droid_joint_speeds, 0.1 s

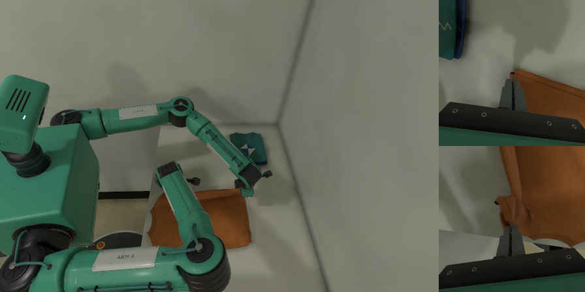R joints 104 16 -109 121 -93 52 -69, 403 75 139, 2 33 -94, -8 -94 -33, 3. L joints 90 7 -108 65 83 -88 54, 702 63 71, 8 34 -94, -8 -93 -35, 2. Torso joints 612. Base. Camera 428 -515 1018, 18 66 -73, 97 -22 4

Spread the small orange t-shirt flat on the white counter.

[-0.07, 0.36, -0.10, 0.27, -0.32, -0.17, 0.02, 1.00, -0.03, -0.17, -0.05, -0.14, -0.04, -0.09, 0.00, 1.00, 0.000, 0.000, 0.000, 0.00]
